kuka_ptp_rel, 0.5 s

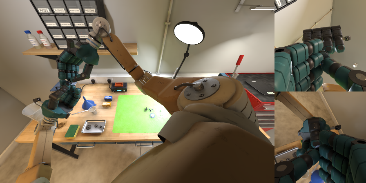R joints 48 30 98 -99 103 -158, 571 -108 463, 15 73 -66, 86 23 45, 0, tips 0 -14 181, 43 8 184, 14 8 184, -14 8 184, -43 8 184. L joints 39 -2 45 134 -90 40, 575 -64 410, -5 -74 67, -58 57 58, 0, tips 0 15 179, 43 -6 183, 14 -6 183, -14 -6 183, -43 -6 183. Torso joints 690. Camera 79 -61 731, 49 -51 -70, -72 -70 0

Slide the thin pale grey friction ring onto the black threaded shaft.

R: PTP_REL {A1 -0.01, A2 -0.33, A3 0.00, A4 -0.33, A5 0.04, A6 -0.02}
